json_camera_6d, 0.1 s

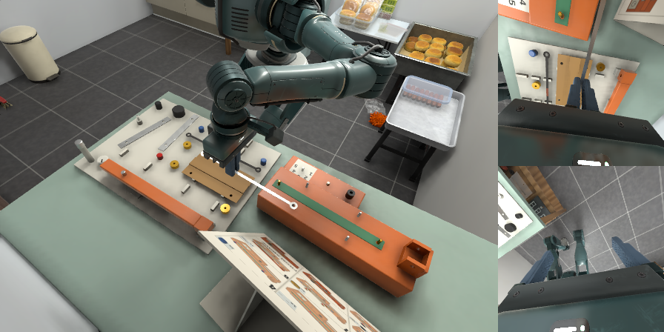R -378 -541 786, -2 62 79, -64 -62 47, 110. L -37 5 569, -3 62 79, -57 64 -52, 5. Base. Camera 561, 2 -62 -79
{"right": {"position": [-0.378, -0.541, 0.786], "rotation": [-0.772, 0.490, -0.406, -0.636, -0.616, 0.466], "gripper": 0.110}, "left": {"position": [-0.037, 0.005, 0.569], "rotation": [0.823, 0.460, -0.333, -0.567, 0.639, -0.520], "gripper": 0.005}, "base": [0.000, 0.000, 0.000]}

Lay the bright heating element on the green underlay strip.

{"right": {"position": [-0.378, -0.541, 0.786], "rotation": [-0.772, 0.489, -0.406, -0.636, -0.616, 0.465], "gripper": 0.110}, "left": {"position": [0.015, 0.016, 0.557], "rotation": [0.821, 0.460, -0.338, -0.571, 0.640, -0.515], "gripper": 0.006}, "base": [0.000, 0.000, 0.000]}
